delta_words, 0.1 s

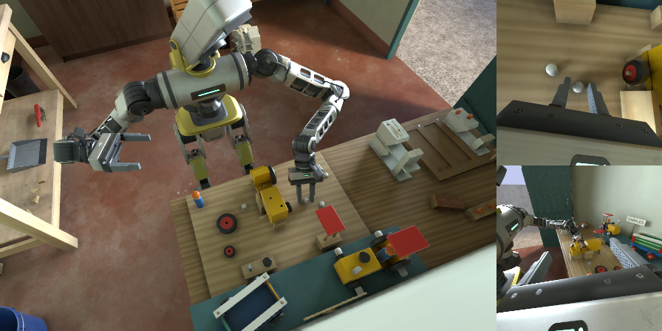R -335 610 445, 100 7 2, 4 -21 -98, 110. L 166 880 410, 6 82 -57, -99 -1 -12, 33. Base. Camera 918, -4 84 54, 100 5 0

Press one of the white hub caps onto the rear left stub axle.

L right 1 down 1 near 1 tipaway 0 B500500500
